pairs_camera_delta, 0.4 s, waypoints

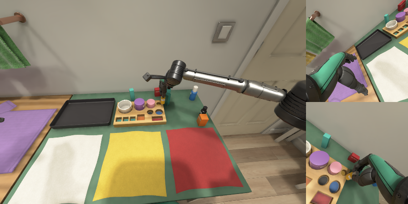R 55 -43 597, -1 69 73, -9 -72 68, 7, tips 16 35 125, 24 55 125, 6 58 126, -10 43 56, -22 42 51. L -456 91 288, -2 72 69, 9 69 -72, 96, tips 15 12 123, 21 -106 124, 4 -106 125, -13 -107 122, -28 -104 102. Base. Head -5 36. Camera 1281, 1 -72 -70

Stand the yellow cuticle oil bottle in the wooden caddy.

R: position x=-21 y=-5 z=+14 rotation rx=+1.0 ry=+0.0 rz=+0.0 grip=-7 thumb thumb_x=-1 thumb_y=+11 thumb_z=-3 index index_x=-1 index_y=-5 index_z=-2 middle middle_x=+0 middle_y=-9 middle_z=-4 ring ring_x=+0 ring_y=+0 ring_z=+0 little little_x=+0 little_y=+0 little_z=+0 | L: position x=+0 y=+0 z=+0 | base forward=+0 left=+0 turn_left=+0.0 | head pan=+0.0 tilt=-0.1
